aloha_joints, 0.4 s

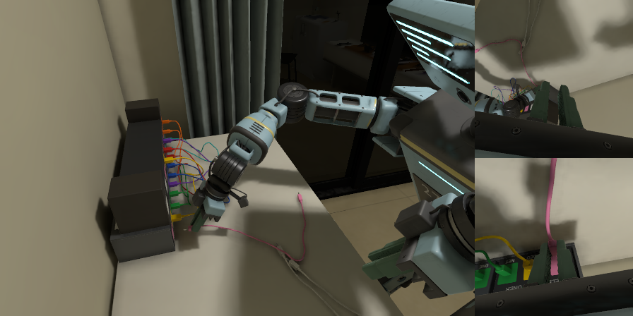R joints 130 32 -112 78 75 -54 53, 717 -227 829, 51 0 -86, -1 100 0, 11. L joints 132 48 -61 112 -77 91 -165, 488 158 1092, 30 -41 -86, 80 60 -1, 14. Torso joints 323. Base. Camera 725 345 1433, -19 -81 -56, -97 24 -2
[2.306, 0.836, -1.073, 1.947, -1.348, 1.582, -2.873, 0.13, 2.276, 0.566, -1.947, 1.355, 1.314, -0.942, 0.933, 0.10, 0.323, 0.000, 0.000, 0.000]

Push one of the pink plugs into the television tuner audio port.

[2.306, 0.836, -1.073, 1.947, -1.348, 1.582, -2.873, 0.13, 2.237, 0.490, -1.914, 1.181, 1.358, -0.930, 0.824, 0.00, 0.323, 0.000, 0.000, 0.000]
